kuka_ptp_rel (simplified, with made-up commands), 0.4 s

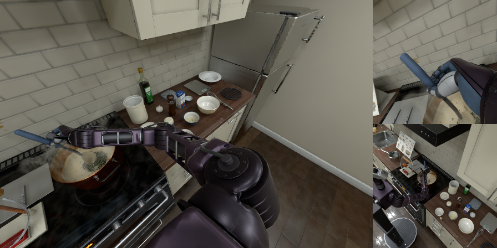R joints 54 18 -58 79 8 -37 117, 683 43 248, 45 79 -42, 88 -46 8, 13, tips 13 25 105, 18 51 105, 4 49 105, -10 47 102, -23 47 91. Torso joints 847. Base. Camera 100 -64 651, 41 -53 -74, -79 -61 0

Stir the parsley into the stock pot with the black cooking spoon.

GRIP(0.0)
SET_thumb({thumb_x -1.1, thumb_y 0.0, thumb_z -1.0})
SET_index({index_x -0.4, index_y -1.2, index_z -1.3})
SET_middle({middle_x -0.2, middle_y 0.7, middle_z -0.9})
